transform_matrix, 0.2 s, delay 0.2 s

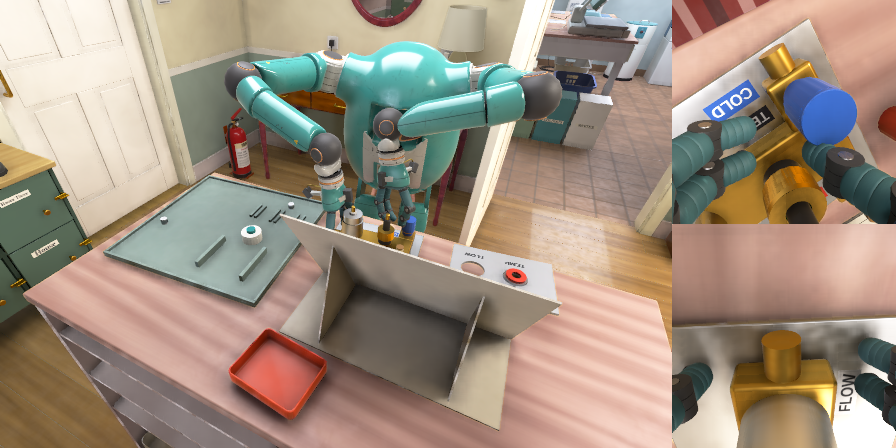R 477 -78 874, -1 17 -99, -100 8 2, 86, tips 0 -52 146, 12 51 147, -12 51 147. L 444 57 922, 18 21 -96, 60 75 27, 27, tips 0 19 144, 12 -24 146, -12 -24 146. Base. Camera 1197 102 1460, -77 -21 -60, -27 96 1
right matrix: -0.079 -0.997 -0.010 0.477 -0.983 0.076 0.166 -0.078 -0.165 0.023 -0.986 0.874; gripper: 0.086; thumb: 0.000 -0.052 0.146; index: 0.012 0.051 0.147; middle: -0.012 0.051 0.147
left matrix: -0.776 0.605 0.179 0.444 0.630 0.749 0.206 0.057 -0.009 0.273 -0.962 0.922; gripper: 0.027; thumb: 0.000 0.019 0.144; index: 0.012 -0.024 0.146; middle: -0.012 -0.024 0.146
base: 0.000 0.000 0.000

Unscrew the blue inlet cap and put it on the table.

right matrix: -0.082 -0.997 0.010 0.477 -0.983 0.082 0.166 -0.079 -0.167 0.003 -0.986 0.864; gripper: 0.085; index: 0.012 0.047 0.148
left matrix: -0.779 0.607 0.154 0.427 0.627 0.757 0.184 0.088 -0.005 0.240 -0.971 0.922; gripper: 0.034; thumb: 0.000 0.027 0.146
